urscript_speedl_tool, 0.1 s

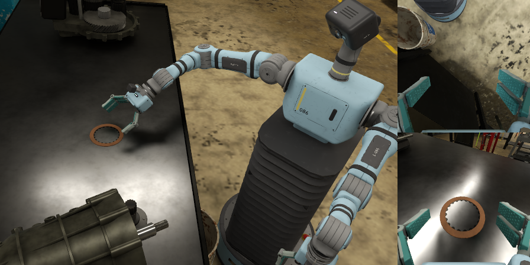R -201 825 934, -69 55 -48, -61 -8 79, 120. L 383 865 414, 0 100 0, 80 0 -61, 120. Camera 883, 8 67 74, 99 -13 0

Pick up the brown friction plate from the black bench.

speedl(in_tool([-0.005, 0.000, 0.007, 0.00, 0.00, 0.00]), a=5) # right
rq_move(0) # right
speedl(in_tool([0.000, 0.000, 0.000, 0.00, 0.00, 0.00]), a=5) # left
rq_move(0) # left
